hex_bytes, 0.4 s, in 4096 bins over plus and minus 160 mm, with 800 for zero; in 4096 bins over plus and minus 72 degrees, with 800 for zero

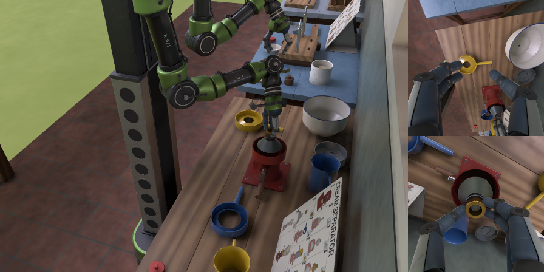R 222 813 1057, 1 100 1, -14 -1 99, 28, tips 0 -25 145, 12 20 146, -12 20 147. L 299 691 1481, 0 100 0, 82 1 -57, 48, tips 0 33 145, 12 -32 147, -12 -32 147. Base. Camera 1041, -2 62 79, 100 3 0

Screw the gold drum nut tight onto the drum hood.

7FE8058007F88033F9B8D8007B780780083A80180083E8098027FE8018008008009E8800800800800800800800800800800800800
